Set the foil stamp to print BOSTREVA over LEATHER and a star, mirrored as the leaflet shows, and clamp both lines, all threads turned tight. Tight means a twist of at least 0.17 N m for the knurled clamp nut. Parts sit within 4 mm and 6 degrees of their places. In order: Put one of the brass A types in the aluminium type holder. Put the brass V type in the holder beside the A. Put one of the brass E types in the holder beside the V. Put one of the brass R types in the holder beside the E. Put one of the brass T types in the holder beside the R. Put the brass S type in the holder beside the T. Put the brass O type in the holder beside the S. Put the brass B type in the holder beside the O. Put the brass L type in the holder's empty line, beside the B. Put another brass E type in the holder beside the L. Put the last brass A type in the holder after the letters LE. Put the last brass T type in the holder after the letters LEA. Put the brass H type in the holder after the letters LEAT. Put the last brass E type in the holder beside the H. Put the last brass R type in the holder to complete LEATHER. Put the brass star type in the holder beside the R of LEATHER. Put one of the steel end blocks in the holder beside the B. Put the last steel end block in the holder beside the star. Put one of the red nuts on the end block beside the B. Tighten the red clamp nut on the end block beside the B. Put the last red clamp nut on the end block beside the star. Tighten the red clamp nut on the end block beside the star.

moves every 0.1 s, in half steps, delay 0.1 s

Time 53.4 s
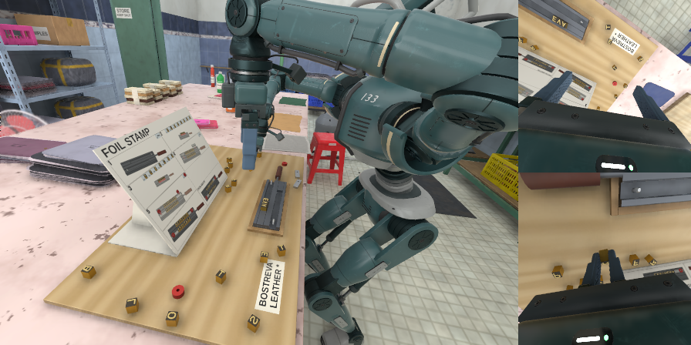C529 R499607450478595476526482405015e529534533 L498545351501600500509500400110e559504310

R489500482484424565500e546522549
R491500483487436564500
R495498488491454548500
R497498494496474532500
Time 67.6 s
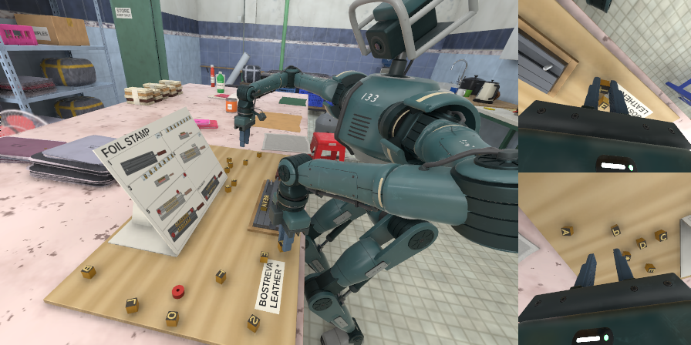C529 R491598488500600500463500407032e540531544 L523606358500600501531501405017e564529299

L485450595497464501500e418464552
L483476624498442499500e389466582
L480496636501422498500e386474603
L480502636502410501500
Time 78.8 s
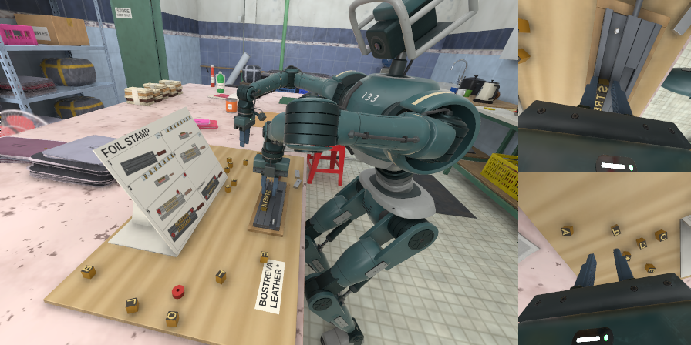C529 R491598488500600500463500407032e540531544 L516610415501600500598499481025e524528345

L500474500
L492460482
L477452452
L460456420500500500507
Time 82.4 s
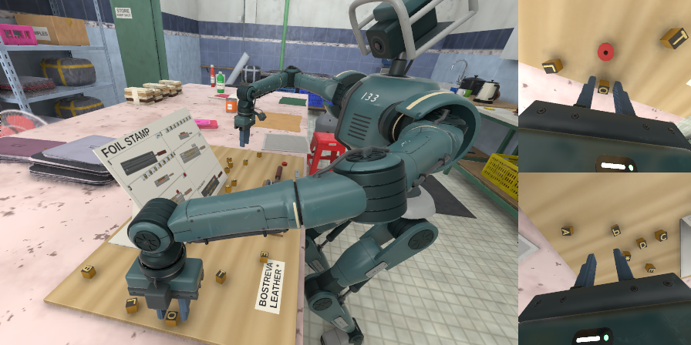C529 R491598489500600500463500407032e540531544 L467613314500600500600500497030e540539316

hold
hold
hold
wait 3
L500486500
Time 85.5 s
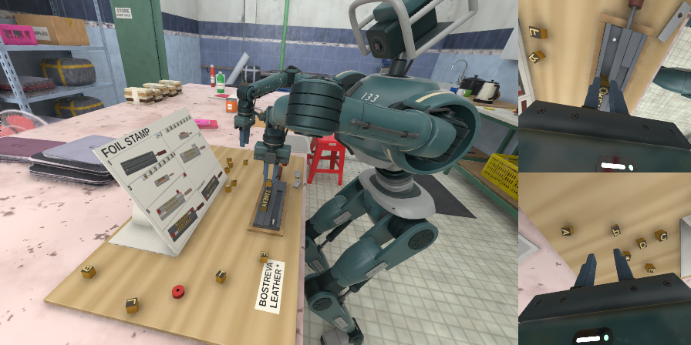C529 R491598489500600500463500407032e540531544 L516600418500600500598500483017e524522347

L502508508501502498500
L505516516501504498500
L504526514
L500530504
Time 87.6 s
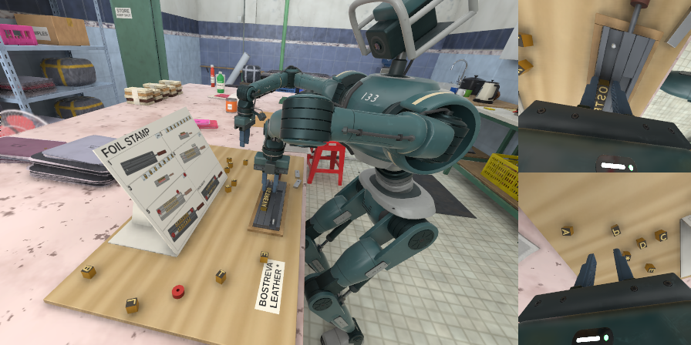C529 R491598489500600500463500407032e540531544 L516608419500600500598500481025e523526348

L493446439500500500507
L491456406
L491472382e556480396
L492484372
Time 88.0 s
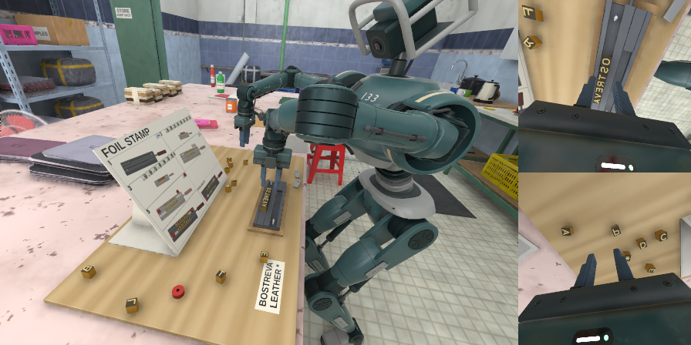C529 R491598489500600500463500407032e540531544 L515598403500600501598500481032e532521330

L491490371
L490496368
L491496371
L491496371e585512431
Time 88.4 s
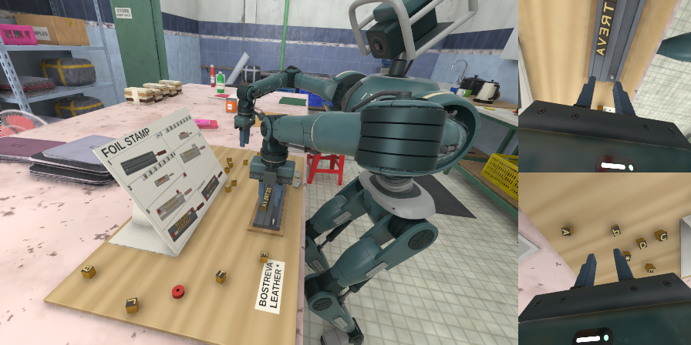C529 R491598489500600500463500407032e540531544 L513596375500600501598500481032e550523308

L489496370e586512441
L490496368497500501500e582516452
L492496369
L491496371
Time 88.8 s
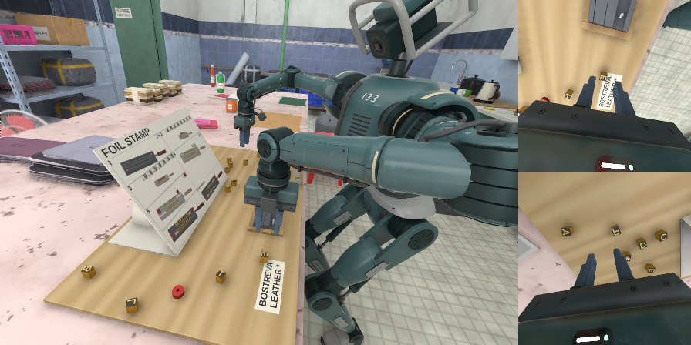C529 R491598489500600500463500407032e540531544 L511595347500600501598500480032e569527297

L489496370
L489496370
L490496368
L490496368
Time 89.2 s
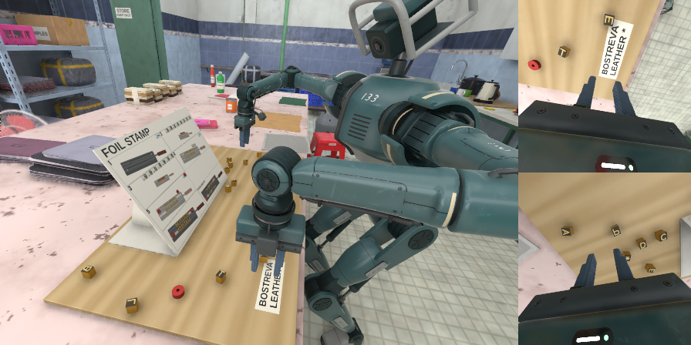C529 R491598489500600500463500407032e540531544 L509594318500600501598500480032e581531293

L490496368e515500497
L489496370496500500500e497494501
L488494371
L490496379
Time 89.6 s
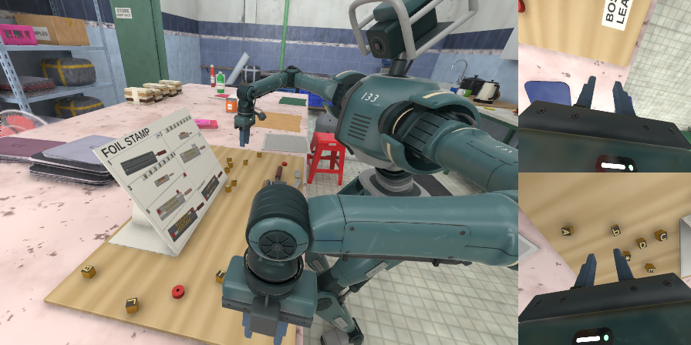C529 R491598489500600500463500407032e540531544 L507594290500600501598500480032e582531293

L491496389
L491496419
L492496449
L495498476
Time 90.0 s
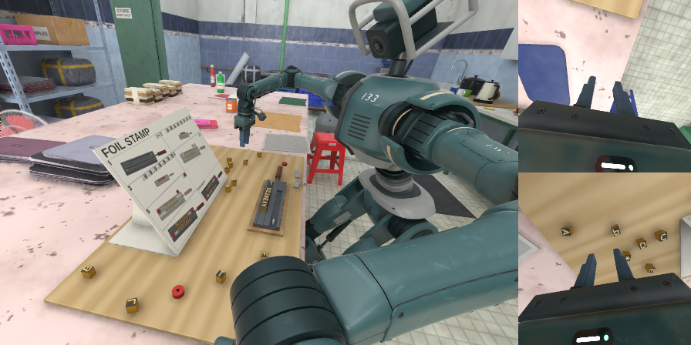C529 R491598489500600500463500407032e540531544 L506593269500600501598500480032e576531294

hold
hold
hold
hold
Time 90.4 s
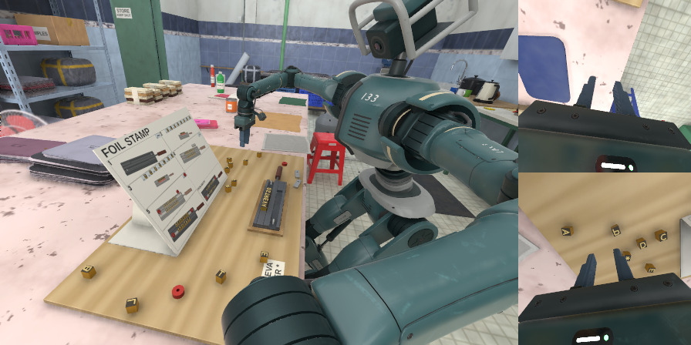C529 R491598489500600500463500407032e540531544 L506593267500600500598500480032e576531294

hold
B501501493
B502504481
B504508466
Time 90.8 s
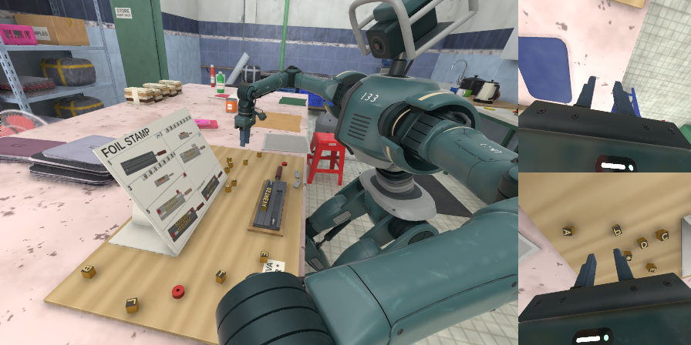C529 R492598491500600500460500408032e543531545 L501593269500600500598500478032e572531294

B506511454
B507513443
B508514434
B509515429
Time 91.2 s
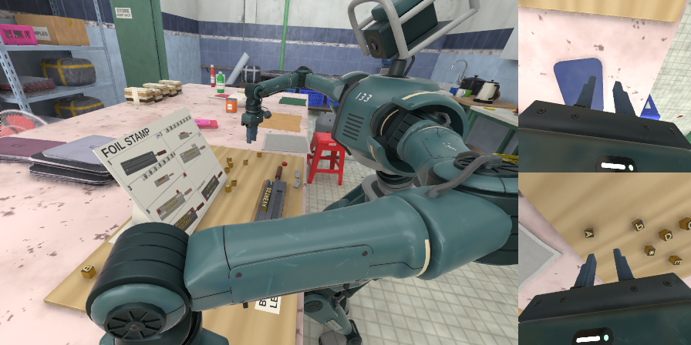C529 R503598505500600500443500418032e561531548 L470593286500600500591500460032e548531296

B509516428
B509516429
B509515433
B508513440
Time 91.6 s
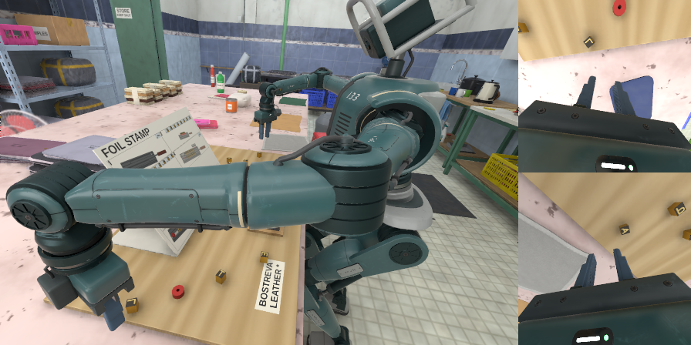C529 R517598516500600500429500430032e584531547 L442593307500600500582500443032e517531304

B506510451
B504508463
B503505476
hold
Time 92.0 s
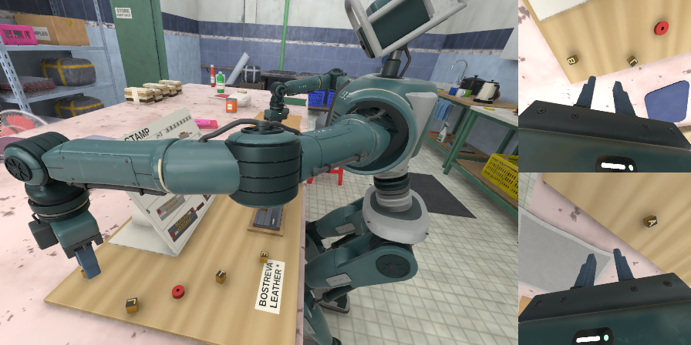C529 R526598522500600500421500439032e597531545 L427593324500600500575500434032e501531312

hold
hold
hold
hold
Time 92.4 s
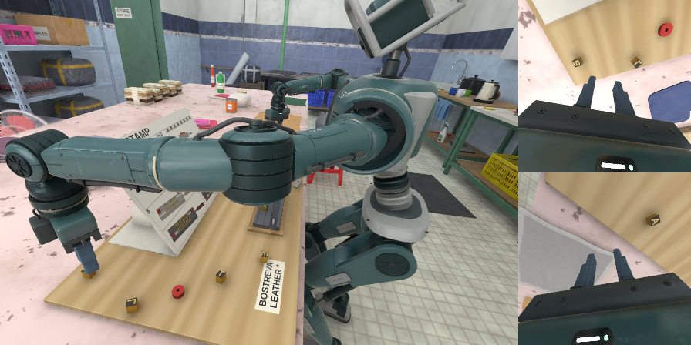C529 R526598523500600500421500439032e597531545 L427593324500600500575500434032e501531312

L491508492500492500500
L477516484500482500500
L461530485500470500500
L447538488500462500500
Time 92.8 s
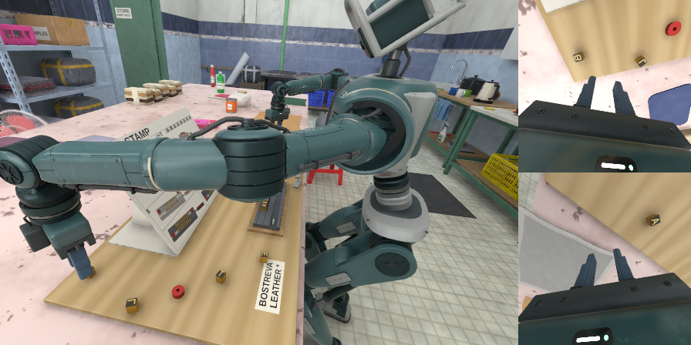C529 R526598523500600500421500439032e597531545 L423596321500600500583500444032e497532317

L454534516500454500500
L476520562499450502500
L494508579499454502500
L499502562499468502500
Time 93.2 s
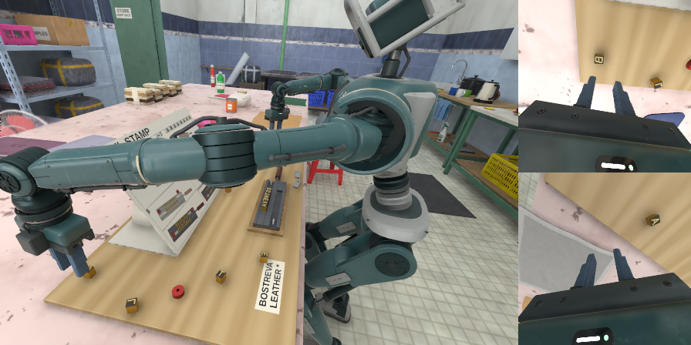C529 R526598523500600500421500439032e597531545 L416601331500600500597500476032e490534326

L502502533500482500500
hold
hold
L500498500
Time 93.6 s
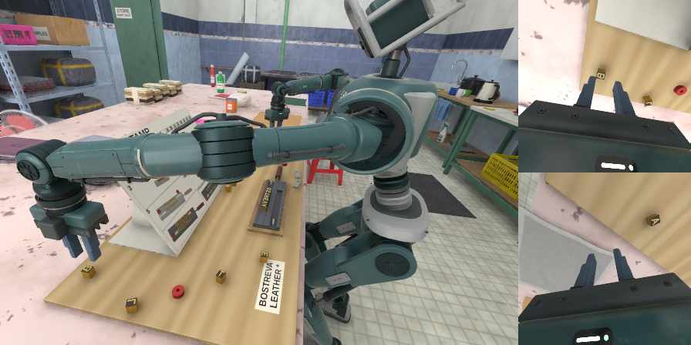C529 R526598523500600500421500439032e597531545 L417602336500600500599500484032e490534327

hold
L500500500
L500504500
L496518502
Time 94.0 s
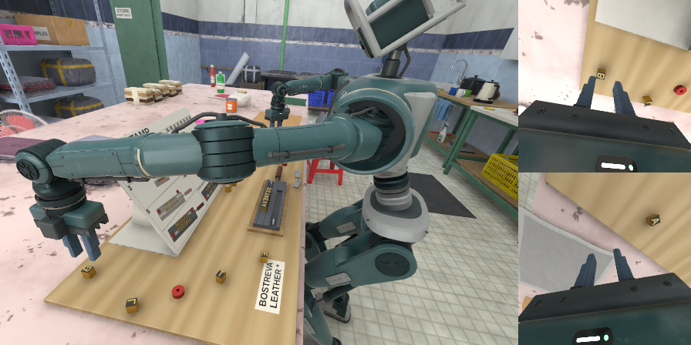C529 R526598523500600500421500439032e597531545 L417602336500600500599500484032e490534327

L492532507
L492540507
L495542502
L497534501
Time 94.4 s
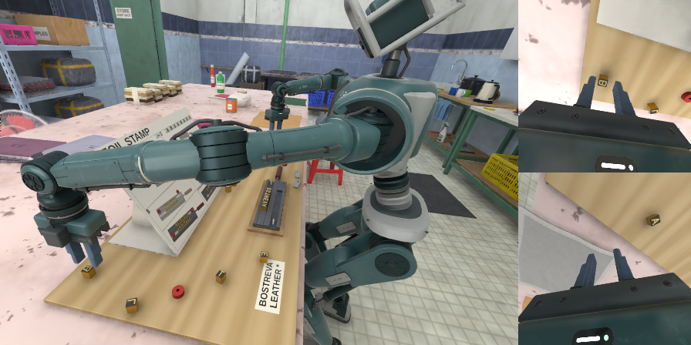C529 R526598523500600500421500439032e597531545 L415610337500600500599500484032e488538331

L499524502
L500514500
L500508500
hold
